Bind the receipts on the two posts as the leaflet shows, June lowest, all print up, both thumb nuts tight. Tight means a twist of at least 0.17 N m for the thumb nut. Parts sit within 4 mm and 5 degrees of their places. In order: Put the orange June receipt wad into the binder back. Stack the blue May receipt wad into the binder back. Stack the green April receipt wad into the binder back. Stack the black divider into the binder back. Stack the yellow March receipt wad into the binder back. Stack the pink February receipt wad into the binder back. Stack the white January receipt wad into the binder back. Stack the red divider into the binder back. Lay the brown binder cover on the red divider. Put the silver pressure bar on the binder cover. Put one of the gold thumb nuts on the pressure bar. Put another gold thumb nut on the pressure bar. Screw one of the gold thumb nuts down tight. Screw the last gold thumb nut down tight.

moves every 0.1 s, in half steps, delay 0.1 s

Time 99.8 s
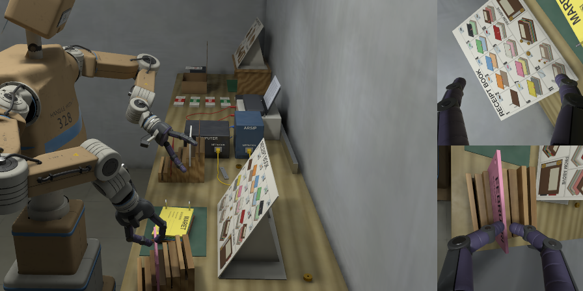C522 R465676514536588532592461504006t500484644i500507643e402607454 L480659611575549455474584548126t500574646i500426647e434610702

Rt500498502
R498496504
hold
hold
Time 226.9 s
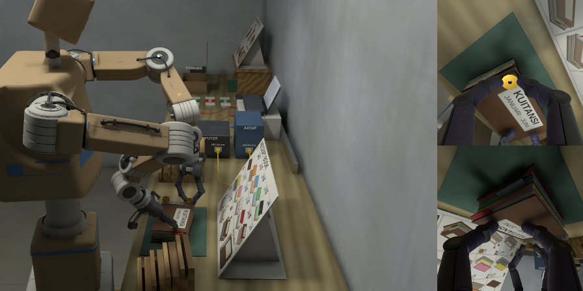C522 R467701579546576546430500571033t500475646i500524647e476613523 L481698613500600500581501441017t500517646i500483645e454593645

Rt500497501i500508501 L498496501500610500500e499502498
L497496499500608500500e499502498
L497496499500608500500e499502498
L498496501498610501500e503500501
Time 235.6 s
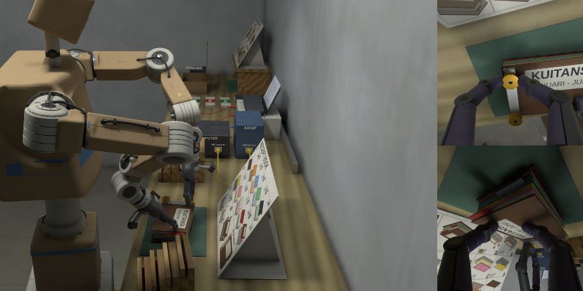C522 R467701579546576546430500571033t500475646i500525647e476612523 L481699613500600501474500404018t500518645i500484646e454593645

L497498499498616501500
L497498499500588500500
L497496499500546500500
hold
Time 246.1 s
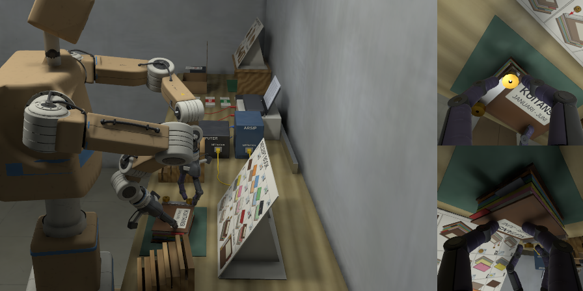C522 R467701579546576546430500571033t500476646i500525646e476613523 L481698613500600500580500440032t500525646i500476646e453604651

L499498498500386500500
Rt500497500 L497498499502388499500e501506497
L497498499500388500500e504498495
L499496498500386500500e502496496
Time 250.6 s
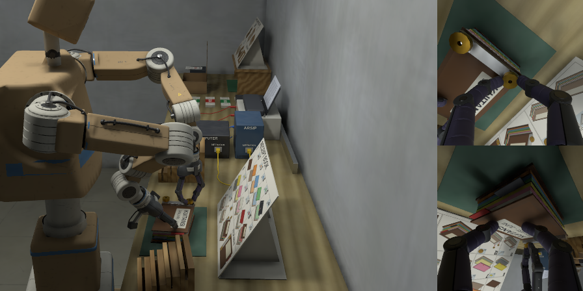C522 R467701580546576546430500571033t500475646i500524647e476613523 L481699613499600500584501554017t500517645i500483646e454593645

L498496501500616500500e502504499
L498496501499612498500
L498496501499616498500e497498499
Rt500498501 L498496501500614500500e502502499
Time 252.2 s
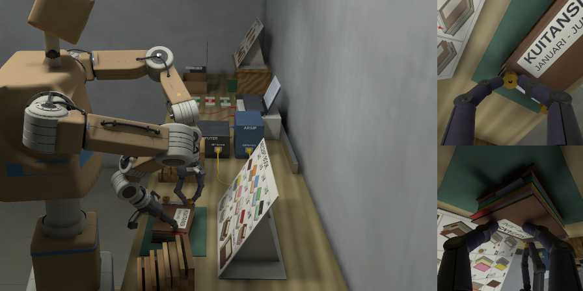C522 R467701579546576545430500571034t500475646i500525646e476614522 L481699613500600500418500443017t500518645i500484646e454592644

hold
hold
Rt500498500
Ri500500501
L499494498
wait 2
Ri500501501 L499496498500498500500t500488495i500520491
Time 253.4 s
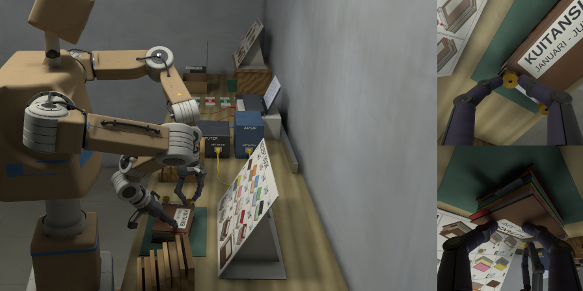C522 R467701579546576546430500571034t500475646i500525647e476613523 L481698613500600500423500436021t500519646i500482647e454592644

L499496498500406500500t500506500i500494500
L497498499500392500500t500504500i500495500
L497498499500388500500i500497500
L498498501502388499500
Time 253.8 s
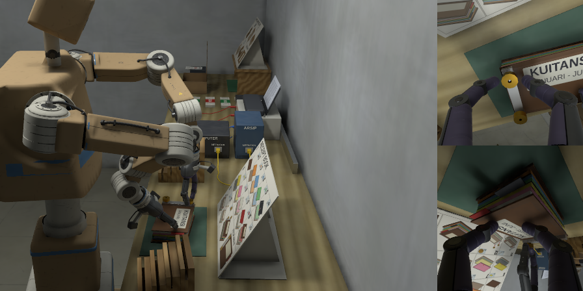C522 R467701579546576546430500571034t500475646i500525647e476613523 L481698612500600500480500402032t500525646i500476647e454596647

L498498501502388499500
L497498499500388500500
L497498499500386500500
L497498499500388500500
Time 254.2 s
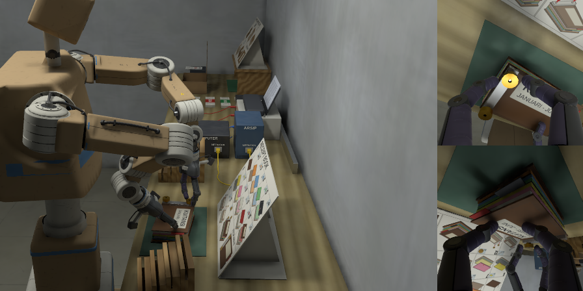C522 R467701579546576546430500571034t500475646i500525647e476613522 L481698613500600500559500419033t500525646i500476647e453601650

Rt500500499 L497498499501390502500
Rt500500499 L497498499501386502500
L497498499502388499500e499506498
Rt500501500 L497498499502388499500e501498497
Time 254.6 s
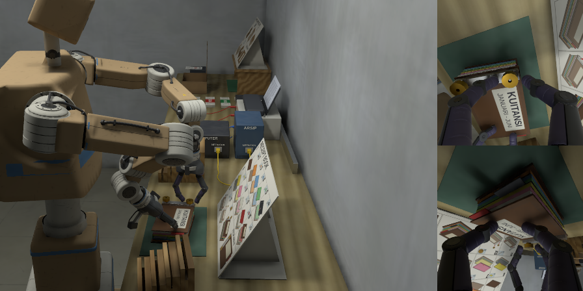C522 R467701580546576546430499571034t500474646i500524646e476613522 L481698613499600500599501487033t500525646i500476647e453606651

L499496498500390500500e501496497
Rt500501501 L499496498500386500500e501498497
L498496501500386500500e500500500
L497498499500388500500e501500497
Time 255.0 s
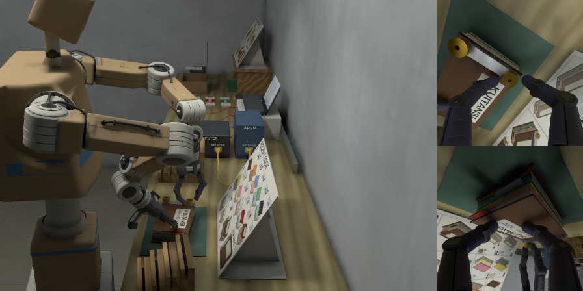C522 R467701579546576546430499571033t500475646i500525647e476613522 L481698613500600500578500563033t500525646i500476647e453606651

L497498499500388500500e501502497
L499498498500390500500e503500493
L497498499500388500500e501500497
L498498501500388500500e502502496
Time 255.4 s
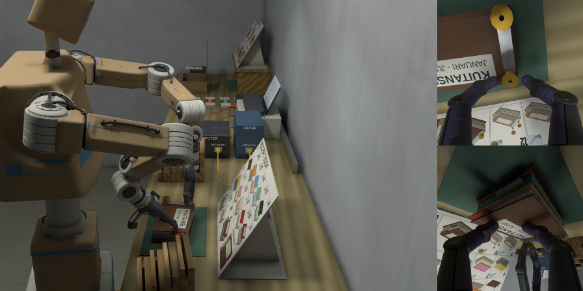C522 R467701579546576546430500571033t500475646i500525647e476613522 L481698613500600500507500600033t500525646i500476647e453606651

L498498501500388500500e502500496
L497498499500388500500e501502497
L497496499500388500500e498500501
L497498499500386500500e501500497
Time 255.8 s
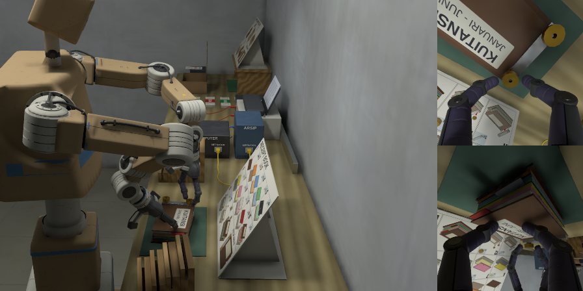C522 R467701579546576546430500571033t500475646i500525647e476613522 L481698613500600500432500574033t500525646i500476647e453606651

L497498499500388500500e498502501
L499496498500386500500
L498498501500396500500
L497498499500434500500
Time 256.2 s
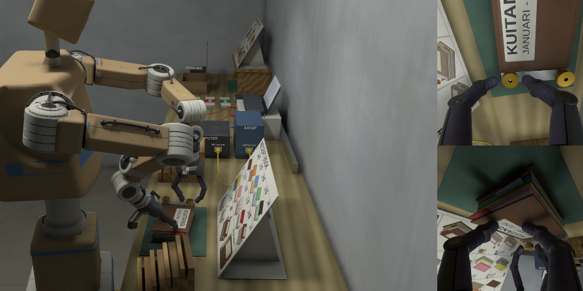C522 R467701579546576546430500571033t500475646i500525647e476613522 L481698613500600500400500501033t500525646i500476647e453607651

hold
L497498499500496500500
hold
Lt500495500i500505500
L497500499500502500500t500490500
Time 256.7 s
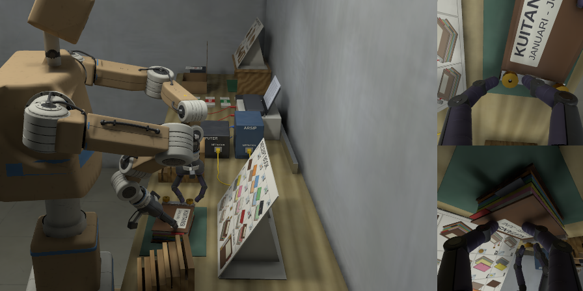C522 R467701579546576546430500571033t500475646i500525647e476613522 L481698613500600500402499481033t500525646i500476647e452609652

Ri500501500 L497502499i500505500
Ri500501500 L497500499500504500500t500496500i500505500
Ri500501500 Lt500499500i500501500
Ri500499500 L500498500502502499500t500491496i500514495
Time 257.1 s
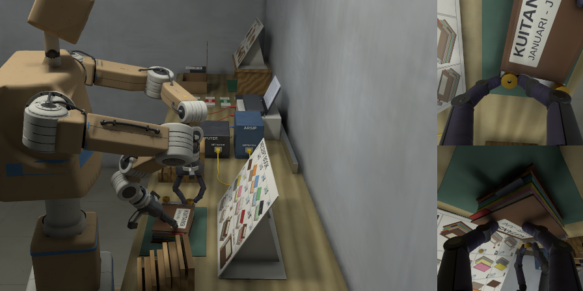C522 R467701579546576546430500571033t500475646i500525647e476613522 L481698613499600500402499482022t500518646i500480647e452609651

L500500500502504499500t500482492i500526488
Rt500499500 L500498500500506500500t500476488i500533482
L497498499500514500500i500532484
L497498499499550498500t500476489
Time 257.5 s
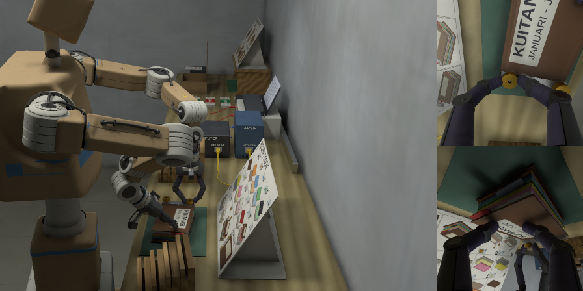C522 R467701579546576546430500571033t500475646i500525646e476613522 L481699613499600500401499485019t500518646i500482646e452609651

L499496498499590498500t500477489e505476497
L500496500500610500500
L500496500500612500500
L499496498500614500500
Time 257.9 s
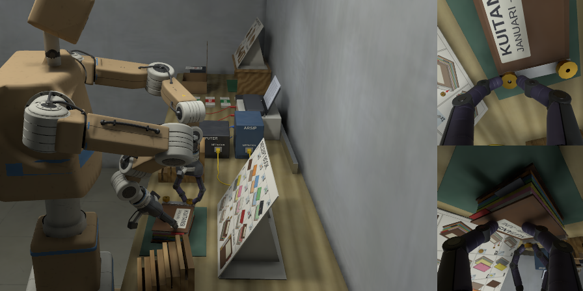C522 R467701580546576546430500571033t500475646i500525646e476613522 L481699613500600500408500539018t500517645i500482646e453605651

Ri500499501 L499496498500614500500
L499496498500616500500e504472488
L499496498500614500500
Rt500501500i500500501 L499496498500612500500
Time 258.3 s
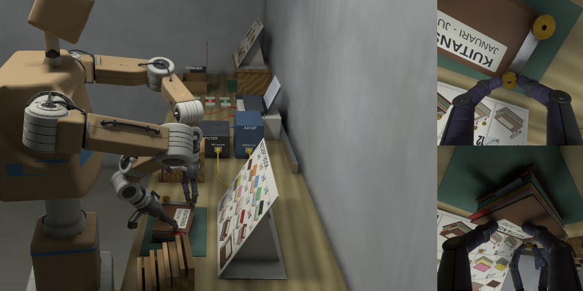C522 R467701580546576546430500571033t500474646i500524646e476613522 L481699613500600500477500597018t500517645i500482646e454599648

L499496498500612500500e503472483
Re498494508 L497496499500614500500
L497496499500616500500e504482488
L497496499500616500500
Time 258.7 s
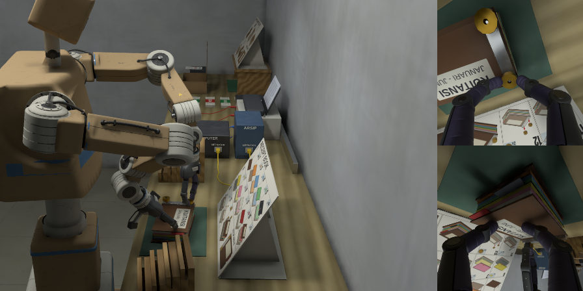C522 R467701580546576546430499571033t500474646i500524647e476613523 L481699613500600500546500589018t500517645i500482646e454595646

L497498499500614500500e502500496
L496498498500614500500e499504498
Rt500501501 L497496499500614500500e499502498
L497496499500614500500e501500497
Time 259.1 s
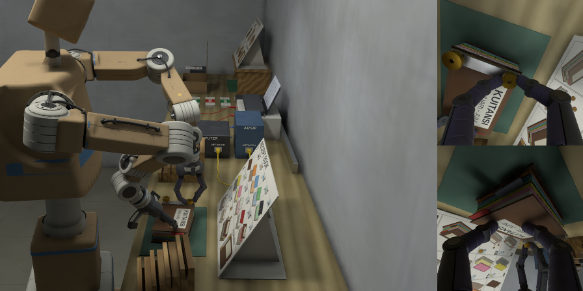C522 R467701579546576546430499571033t500475646i500524647e476612523 L482699613500600500597500525018t500517645i500482646e454594645

L497498499500614500500e502504499
L496498501500616500500e500504500
L496496501500616500500e499500498
L498496501500614500500e498500497
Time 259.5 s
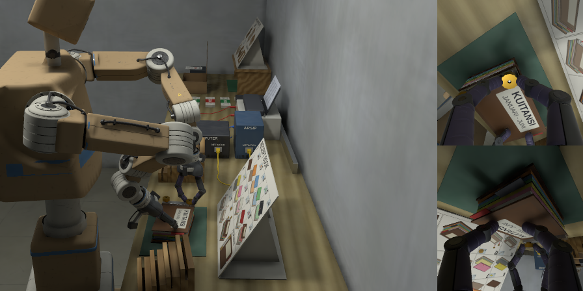C522 R467701579546576546430500571033t500475646i500525647e476613523 L481699612500600500583500445018t500517645i500482646e454594645

L498498501500614500500e502504499
L498498501500614500500e501506502
Rt500500499e501500502 L497496502500612500500
L497496502500612500500e499498498
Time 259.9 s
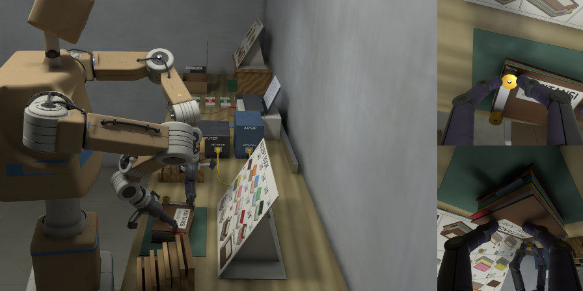C522 R467701579546576546430500571033t500475647i500525647e476613523 L481699612500600500505500400017t500516645i500483646e454593645

L500496500499606498500
L500496500500568500500e499504498
L500496500500528500500
hold
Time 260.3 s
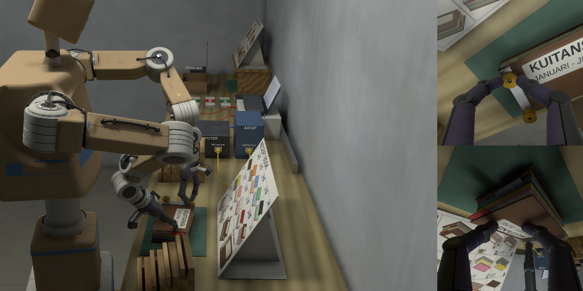C522 R467701580546576546430499571033t500475646i500524647e476612523 L481699613500600500449500414017t500516645i500483646e454593645

hold
L500496500500526500500t500474487i500535480
L500496500500546500500t500471484i500540475
L500496500500536500500t500470483i500541474
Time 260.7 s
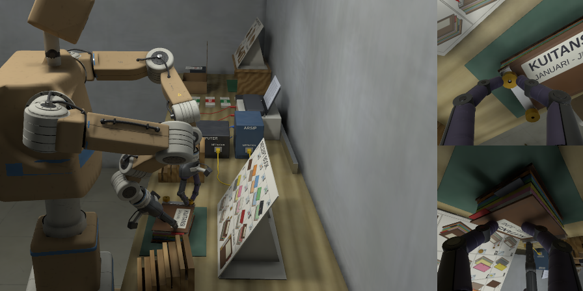C522 R467701580546576546430499571033t500475646i500524647e476612523 L481699613499600500437500422016t500516645i500483646e454592644

Rt500501501
hold
hold
Ri500501500 Lt500476488i500533482
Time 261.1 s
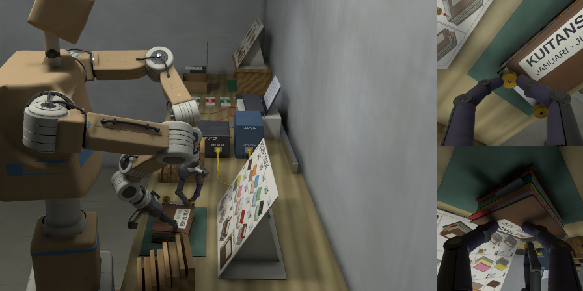C522 R467701579546576546430499571033t500475646i500524647e476612523 L481699613499600500429500429016t500516645i500483646e454592644

L500496500499494498500t500492497i500512496
L500496500499482498500t500501500i500499500
Rt500499500 L499494498500468500500t500503500i500497500
L499494498500442500500t500504500i500495500
Ri500500501 L497496499500422500500t500506500i500494500
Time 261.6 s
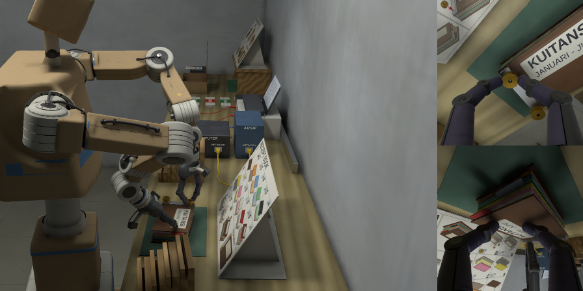C522 R467701579546576546430500571033t500476646i500525646e476613523 L481699613500600500439500421021t500519646i500481646e454593645

L497498499500410500500t500506500
L497498499500408500500t500504500
Rt500499500i500500501 L497498499500408500500t500501500
L497498499500408500500
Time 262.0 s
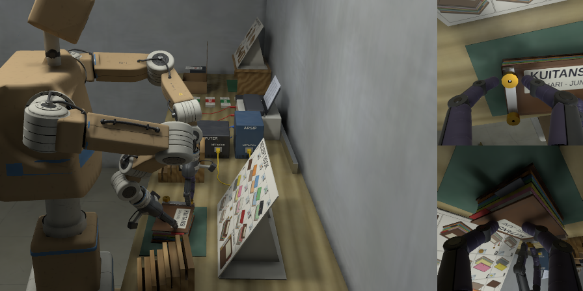C522 R467701579546576546430500571033t500475646i500525646e476613523 L481698613500600499504500400033t500525645i500476646e454598648

L497498499500410500500
L499498498503414501500
L499498498503446501500
hold
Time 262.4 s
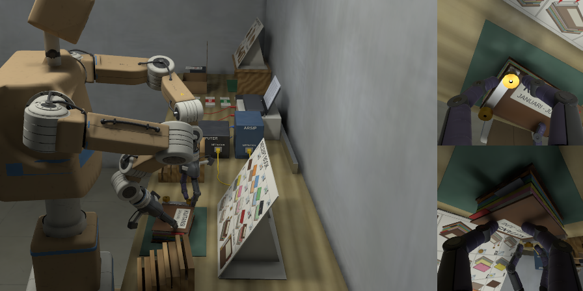C522 R467701580546576546430499571033t500475646i500524646e476613523 L481698613500600500557500418033t500525646i500475646e454601649

hold
Rt500499501
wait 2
L497498499t500490500i500510500
L499500498t500497500i500506499
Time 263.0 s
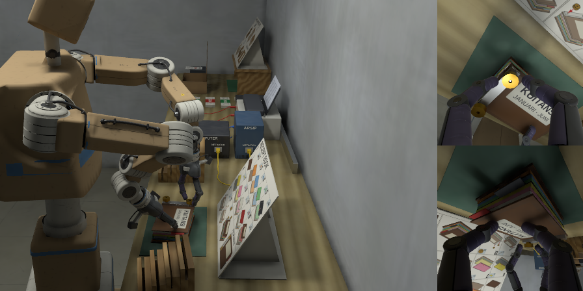C522 R467701580546576546430500571033t500475646i500524647e476613523 L481698613500600500564501423033t500525646i500475646e454601649

Ri500501501 Lt500498500i500503500
Lt500501500i500504500
Lt500493499i500509498
L497498499t500486495i500519493
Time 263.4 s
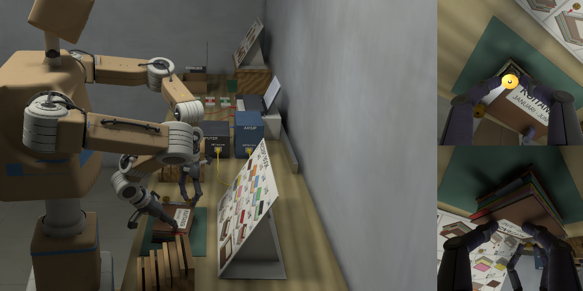C522 R467701580546576546430500571033t500475646i500524647e476613523 L481699613500600500564501423023t500521646i500481646e454602649

Lt500481493i500526488
Rt500499500 Lt500483493
Lt500483493i500525488
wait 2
L497496499500526500500t500475488i500536480
Ri500502501 L497496499500546500500t500471484i500541473
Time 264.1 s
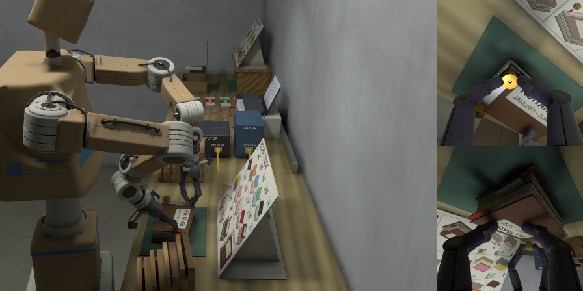C522 R467701580546576546430499571033t500475646i500524647e476613523 L481699613500600500564501423017t500517645i500483646e454602649

L497496499500536500500t500470483i500542472
hold
hold
L497496499
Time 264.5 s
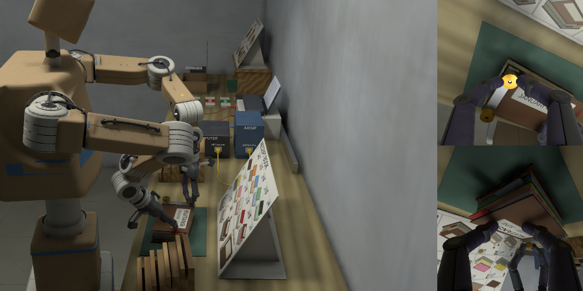C522 R467701580546576546430499571033t500475646i500524647e476612523 L481699613500600500545501411016t500517645i500484646e454600649

L497496499500504500500
L497496499500526500500
L497496499500546500500
L497496499499536498500
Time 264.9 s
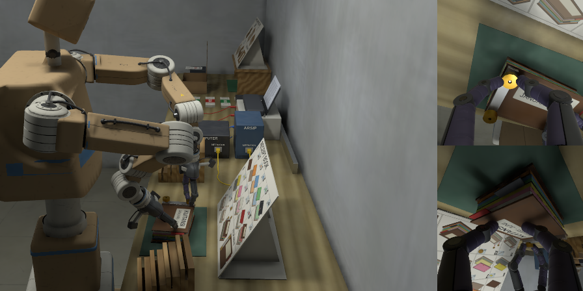C522 R467701580546576546430499571033t500475646i500524647e476612523 L481699613500600500529501404016t500517645i500484646e454599648

hold
hold
L497496499500526500500
L497496499500546500500
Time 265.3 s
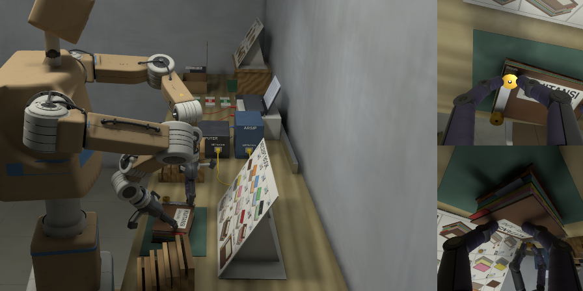C522 R467701580546576546430499571033t500475646i500524647e476612523 L481699613500600500522500402016t500517645i500484645e454599648

Rt500499501i500502501 L497496499500536500500
L497496499500516500500
hold
hold
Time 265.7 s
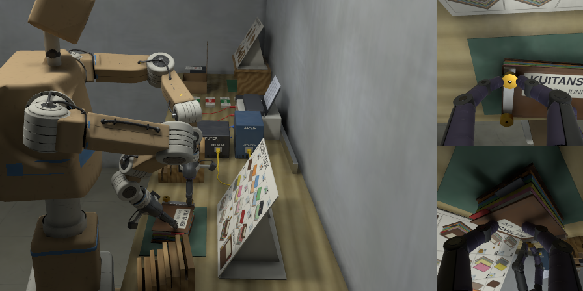C522 R467701579546576546430499571033t500475646i500525647e476613523 L481699613500600500501500400016t500516645i500484646e454598648

L499496498500524500500
L497496499500546500500
L497496499500538500500
hold
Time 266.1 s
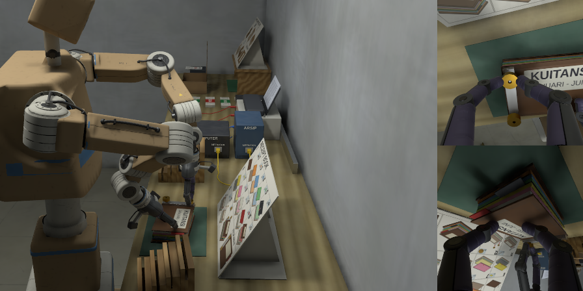C522 R467701579546576546430500571033t500475646i500525647e476613523 L481699613500600500481500402016t500517645i500483646e454597647

Rt500498500
hold
L497496499500504500500
L497496499500516500500
L497496499500526500500
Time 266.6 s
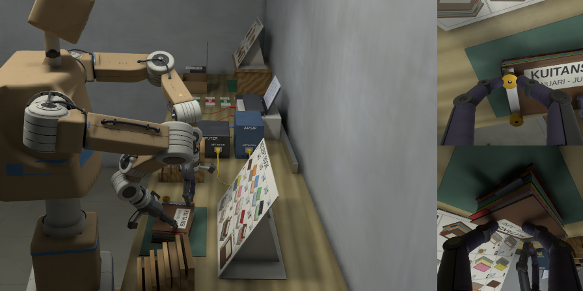C522 R467701580546576546430499571033t500475646i500524646e476613523 L481699613500600500478500402017t500517645i500483646e454596646

L497496499500520500500
hold
L502496499499504498500
Ri500503501
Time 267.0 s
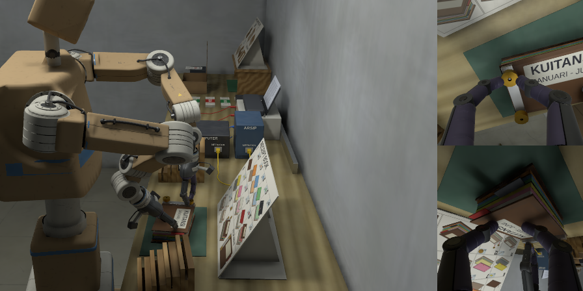C522 R467701580546576546430499571033t500475646i500524646e476613523 L481699613499600500468500405016t500516645i500484645e454595646

Rt500499501
Lt500477489i500533482
Lt500492497i500512496
Lt500501500i500499500
Ri500503501 Lt500503500i500497500
Lt500504500i500496500
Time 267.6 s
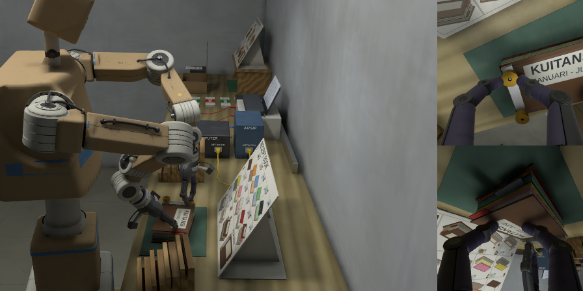C522 R467701579546576546430500571033t500475646i500524646e476613523 L481699613500600500467500406018t500518645i500483646e454595646

hold
hold
Lt500501500i500498500
L497494499t500502500i500498500
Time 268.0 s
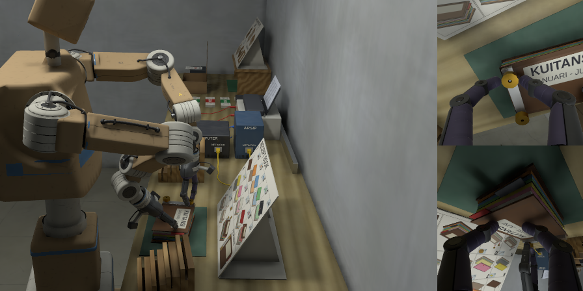C522 R467701579546576546430500571033t500475646i500525646e476613523 L481699613500600500467500406026t500522645i500479646e454595646

L493480500500496500500t500503501i500497501
L486466500501490502500
L472470502501480502500e497478514
L458484502501470502500i500499500e496490519
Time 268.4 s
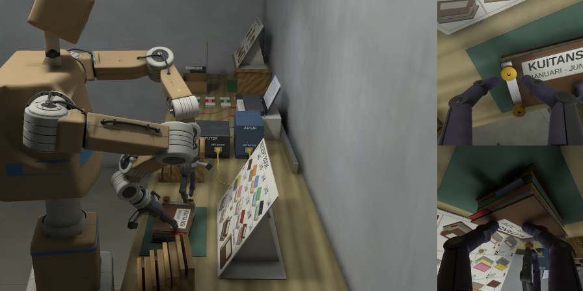C522 R467701579546576546430500571033t500475646i500525646e476613523 L479694613500600500472500404031t500524646i500476647e454593648

L451490502501464502500e496498522
L447492504501462502500
L447492504500464500500
Rt500498500 L449494503500466500500
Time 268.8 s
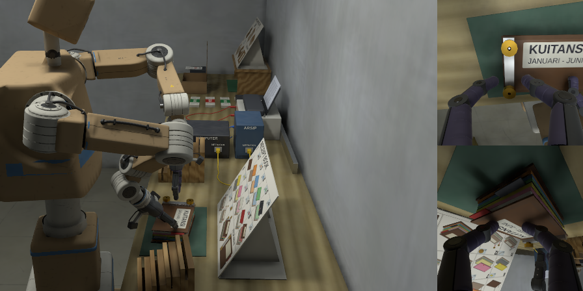C522 R467701579546576546430500571033t500475646i500525646e476613523 L468693614499600500500500400032t500525646i500476647e453591654

L458494502500472500500
L469494501500472500500
L483496500500446500500
Rt500498501 L492498498500414500500
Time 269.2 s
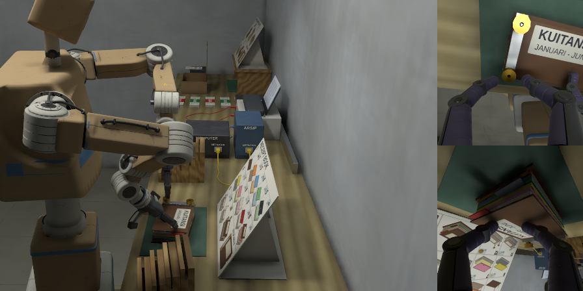C522 R467701580546576546430499571033t500475646i500524646e476613523 L462692614500600500521500402032t500525646i500476647e452592657

L497498499500398500500
Ri500503502 L500498500500396500500
L499498498500394500500
L499498498501394502500e500512500
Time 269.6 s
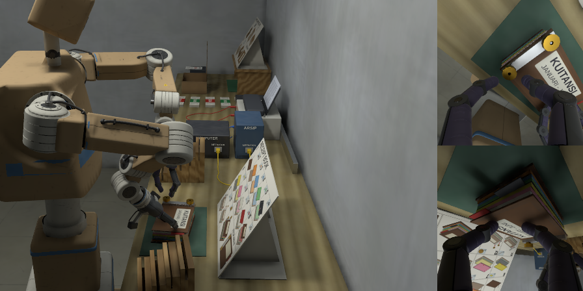C522 R467701580546576546430500571033t500475646i500524646e476613523 L462692614500600500581500441032t500525646i500476647e451596659

L497498499501396502500
L499498498500394500500e500504500
L499498498502394499500e500498500
L497498499502394499500
